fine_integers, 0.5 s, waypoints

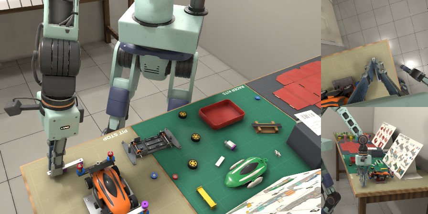R 585 -97 31, 14 -14 -98, -71 -71 0, 9. Base. Camera 951 201 576, -76 -12 -64, -21 97 6
58530,-9670,3128,28198,-11714,2864,877,0,0,0

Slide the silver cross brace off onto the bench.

58525,-9657,3113,28203,-11717,2858,2377,-4,0,0
